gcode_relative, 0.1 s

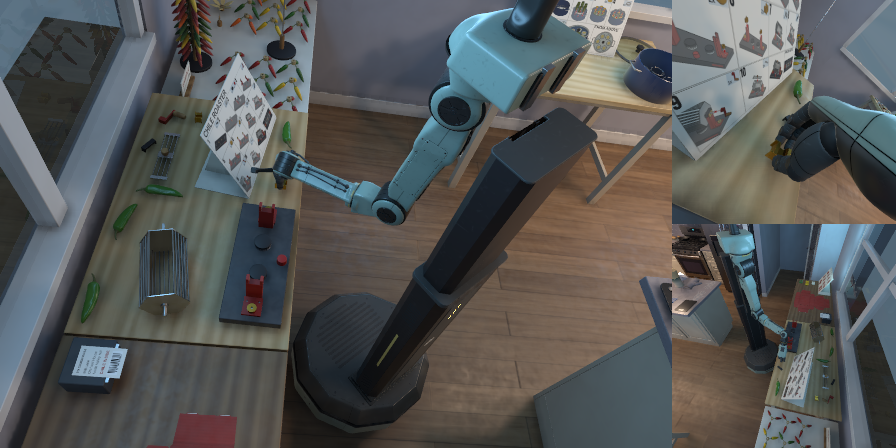R 538 86 41, 0 0 -100, 74 -68 0, 16, tips 20 39 148, 30 75 150, 8 74 149, -13 48 73. Base. Camera -301 766 1352, 37 -45 -81, -62 -77 15

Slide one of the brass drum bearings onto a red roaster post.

G91 G1 X-5.9 Y7.2 Z15.7 A1.1 B0.1 C0.0 S1.4
M100 (thumb) -0.1 -1.0 0.2
M100 (index) 0.6 1.4 -0.7
